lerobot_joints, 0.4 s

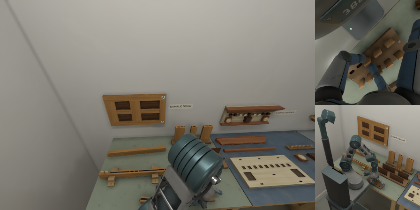R joints -70 129 16 135 0 29 -59, 259 -81 48, 0 0 -100, 100 0 0, 17, tips 0 -19 157, 124 0 138, 0 17 158, -124 0 138. Torso joints 589. Base. Camera 30 158 785, 85 -5 -52, -5 -100 0
{"j1.pos": -70.5, "j2.pos": 129.2, "j3.pos": 16.4, "j4.pos": 134.6, "j5.pos": 0.1, "j6.pos": 29.3, "j7.pos": -58.8, "grip.pos": 10, "thumb_x.pos": 0.0, "thumb_y.pos": -18.8, "thumb_z.pos": 157.2, "index_x.pos": 123.8, "index_y.pos": 0.0, "index_z.pos": 138.3, "middle_x.pos": 0.0, "middle_y.pos": 16.9, "middle_z.pos": 157.8, "ring_x.pos": -124.2, "ring_y.pos": 0.0, "ring_z.pos": 137.9, "t1.pos": 589.1, "forward.pos": 0.0, "left.pos": 0.0, "turn_left.pos": 0.0}

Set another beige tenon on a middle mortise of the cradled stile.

{"j1.pos": -70.4, "j2.pos": 129.3, "j3.pos": 16.8, "j4.pos": 134.8, "j5.pos": 0.1, "j6.pos": 28.7, "j7.pos": -58.9, "grip.pos": 0, "thumb_x.pos": 0.0, "thumb_y.pos": -10.5, "thumb_z.pos": 157.8, "index_x.pos": 123.3, "index_y.pos": 0.0, "index_z.pos": 138.4, "middle_x.pos": 0.0, "middle_y.pos": 9.5, "middle_z.pos": 157.8, "ring_x.pos": -124.4, "ring_y.pos": 0.0, "ring_z.pos": 138.3, "t1.pos": 589.1, "forward.pos": 0.0, "left.pos": 0.0, "turn_left.pos": 0.0}
